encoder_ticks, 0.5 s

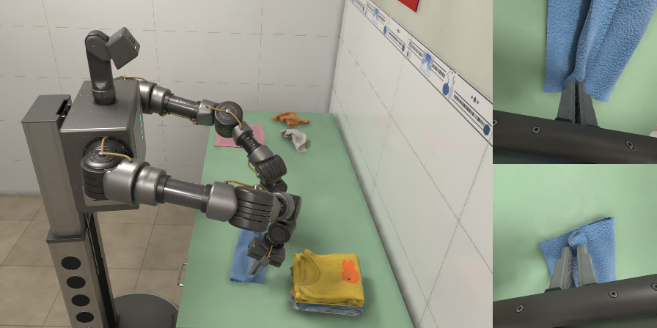R joints 87 23 -120 82 -65 22 71, 474 -218 810, -37 9 -93, -91 19 38, 8. L joints 85 -16 -124 50 -68 26 -123, 520 -20 811, -20 4 -98, -96 20 21, 3. Torso joints 753. Base. Camera 283 -1192 1838, 13 84 -53, 99 -14 3
3033,2311,684,2986,1307,2297,2857,8,3010,1865,642,2613,1275,2345,651,3,753,0,0,2048

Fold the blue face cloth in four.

3052,2350,712,3119,1304,2215,2946,5,3038,1929,715,2787,1264,2247,742,0,753,0,0,2048
